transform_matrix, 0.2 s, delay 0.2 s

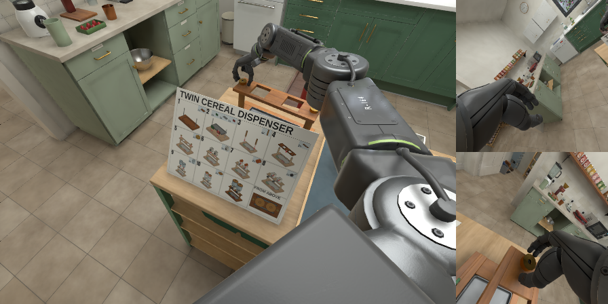R 671 -461 183, 0 0 -100, 96 29 0, 40, tips 12 13 104, 20 66 106, 5 66 105, -8 33 56, -18 33 50. L 572 330 455, 36 -11 -93, -79 50 -36, 16, tips 13 -25 105, 20 -53 105, 5 -54 106, -8 -34 55, -18 -33 50. Base. Head -33 52. Camera 118 -40 638, 52 -33 -79, -54 -84 0
right matrix: -0.286 0.958 -0.001 0.671 0.958 0.286 -0.003 -0.461 -0.002 -0.002 -1.000 0.183; gripper: 0.040; thumb: 0.012 0.013 0.104; index: 0.020 0.066 0.106; middle: 0.005 0.066 0.105; ring: -0.008 0.033 0.056; little: -0.018 0.033 0.050
left matrix: -0.499 -0.789 0.357 0.572 -0.862 0.496 -0.109 0.330 -0.091 -0.363 -0.927 0.455; gripper: 0.016; thumb: 0.013 -0.025 0.105; index: 0.020 -0.053 0.105; middle: 0.005 -0.054 0.106; ring: -0.008 -0.034 0.055; little: -0.018 -0.033 0.050
base: 0.000 0.000 0.000
head: -0.567 0.908

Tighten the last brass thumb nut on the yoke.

right matrix: -0.285 0.959 -0.001 0.672 0.959 0.285 -0.003 -0.461 -0.003 -0.002 -1.000 0.181; thumb: 0.013 0.013 0.104
left matrix: -0.500 -0.789 0.357 0.572 -0.862 0.495 -0.110 0.330 -0.090 -0.363 -0.928 0.455; gripper: 0.017; thumb: 0.013 -0.024 0.105; middle: 0.005 -0.053 0.106
